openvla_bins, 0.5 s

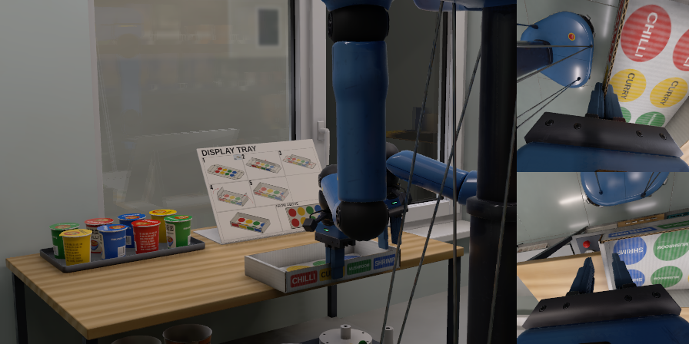R 337 179 1896, 10 97 21, -84 20 -51, 34. L 182 240 1760, 2 99 16, -54 -12 83, 6. Base. Camera 1357, -2 -99 -16

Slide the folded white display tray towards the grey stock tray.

124 127 154 119 126 142 93 128 128 128 128 128 128 0 128 128 128
